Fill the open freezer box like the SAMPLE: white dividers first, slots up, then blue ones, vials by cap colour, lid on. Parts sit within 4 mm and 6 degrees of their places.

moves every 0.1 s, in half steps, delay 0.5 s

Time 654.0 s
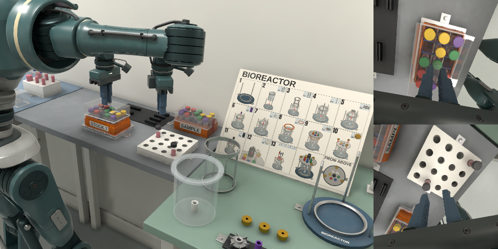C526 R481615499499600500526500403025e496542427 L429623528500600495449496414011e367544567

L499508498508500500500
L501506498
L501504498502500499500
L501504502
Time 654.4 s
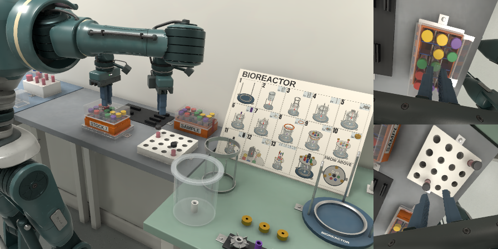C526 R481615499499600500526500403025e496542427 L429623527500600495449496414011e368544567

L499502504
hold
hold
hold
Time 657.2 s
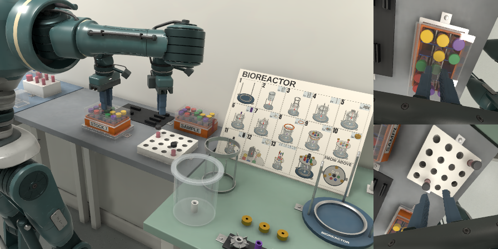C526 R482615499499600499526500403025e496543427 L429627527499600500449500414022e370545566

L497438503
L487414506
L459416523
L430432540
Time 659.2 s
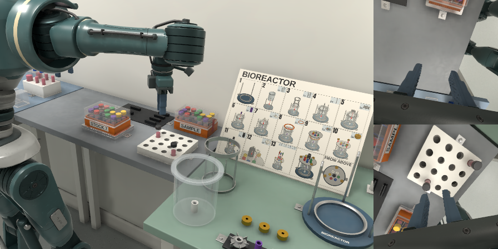C526 R481615499499600500526500403025e496542427 L386604552500600499449499414050e318530581

hold
hold
hold
hold
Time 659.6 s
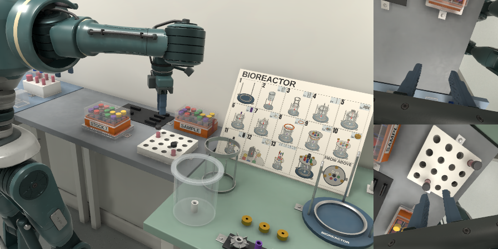C526 R481615499499600500526500403025e496542427 L386604552500600499449499414050e318530581

hold
hold
hold
hold
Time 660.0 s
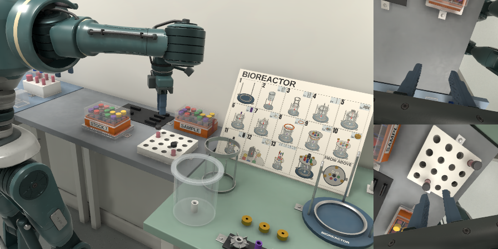C526 R481615499499600500526500403025e496542427 L386604552500600499449499414050e318530581

done
